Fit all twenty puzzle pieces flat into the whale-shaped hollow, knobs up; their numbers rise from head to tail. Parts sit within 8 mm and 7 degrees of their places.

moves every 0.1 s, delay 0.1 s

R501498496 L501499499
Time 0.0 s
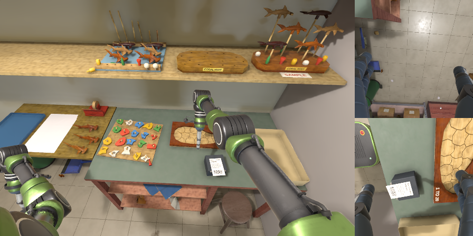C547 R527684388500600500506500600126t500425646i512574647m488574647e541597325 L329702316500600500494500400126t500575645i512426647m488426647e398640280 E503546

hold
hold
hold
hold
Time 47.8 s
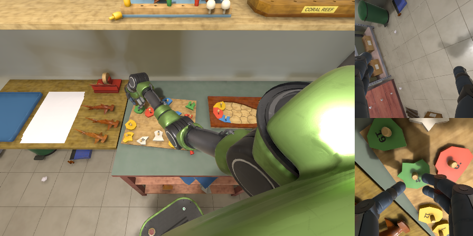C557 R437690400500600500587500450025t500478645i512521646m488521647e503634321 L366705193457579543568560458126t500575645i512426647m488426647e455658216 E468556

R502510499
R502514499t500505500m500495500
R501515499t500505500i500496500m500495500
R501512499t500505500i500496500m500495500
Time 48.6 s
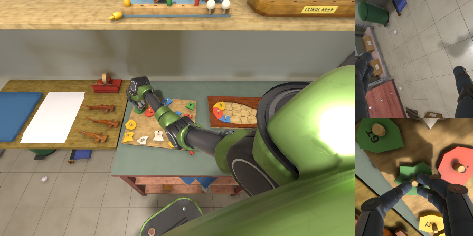C557 R437696400500600500586500449005t500489646i512513647m488510647e503634321 L366705193457579543568560458126t500575645i512426647m488426647e455658216 E468556

Rt500499500i500501500m500495500
Rt500503499i500498499m500499499
Rm500500499
hold
Ri500497499
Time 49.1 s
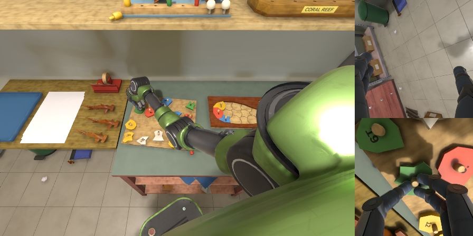C557 R437696400500600500586500449003t500490646i512513646m488507646e503634321 L366705193457579543568560458126t500575645i512426647m488426647e455658216 E468556

R501498500
R501490500
R501480500
R503470499
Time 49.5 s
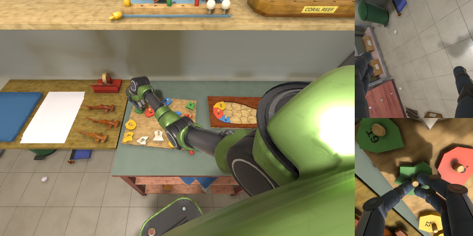C557 R437693400500600500586500449003t500490646i512513646m488507646e503634321 L366705193457579543568560458126t500575645i512426647m488426647e455658216 E468556

R507465499
R521468498
R537473498499499500500
R556480497
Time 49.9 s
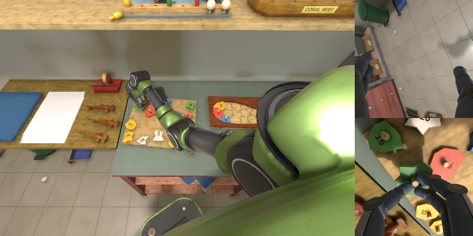C557 R442685400500600500586500450003t500490646i512513646m488507646e506637319 L367705193457579543568560458126t500575645i512426647m488426647e455658216 E468556

R571486497499498499500
R582490496499497499500
R588494495499496499500
R592496494499495499500
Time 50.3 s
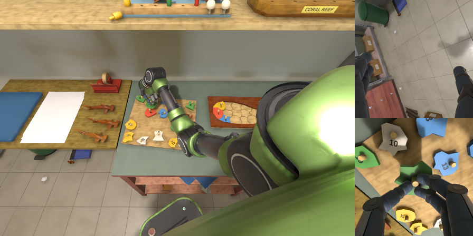C557 R468681399500600499588499452003t500490646i512513646m488507646e517644315 L366705193457579543568560458126t500575645i512426647m488426647e455658216 E468556

R592498494499495498500
R593499494499495498500
R592499494499495498500
R592499495
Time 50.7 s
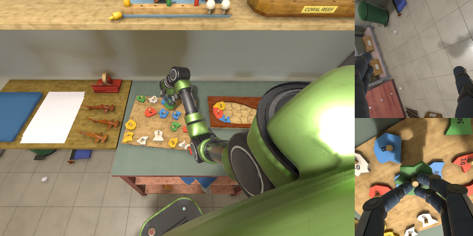C557 R493681398502600499590498456003t500490646i512513646m488507646e528648310 L366705194457579543568560458126t500575645i512426647m488426647e455658216 E468556

R592499495500497499500
R592500494499497499500
R592500494
R592500494499498498500
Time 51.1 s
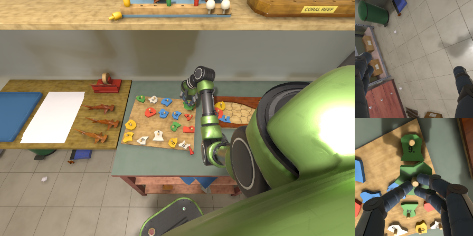C557 R524681396502600498591497460003t500490646i512513646m488507646e538650308 L366705194457579543568560458126t500575645i512426647m488426647e455658216 E468556

R592500494
R592501494500501498500
R591502495
R587504495500503498500
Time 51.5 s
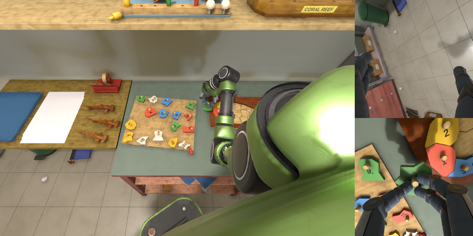C557 R549681395504600498591496460003t500490646i512513646m488507646e546650308 L366705194457579543568560458126t500575645i512426647m488426647e454658216 E468556

R580507495
R566511495499503498500
R551516496
R532521497500502499500
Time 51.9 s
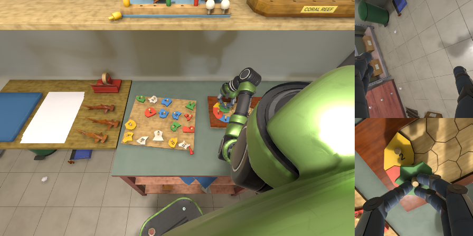C557 R571684394505600498590495457003t500490646i512513646m488507646e554648310 L366705194457579543568560458126t500575645i512426647m488426647e454658216 E468556

R517523498
R506518498
hold
hold
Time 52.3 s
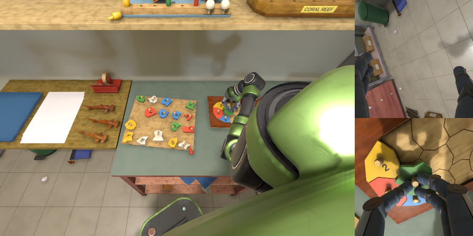C557 R575691394505600498590494456003t500490646i512513646m488507646e555648309 L366705194457579543568560458126t500575645i512426647m488426647e454658216 E468556

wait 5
R499498499
hold
hold
R499499499
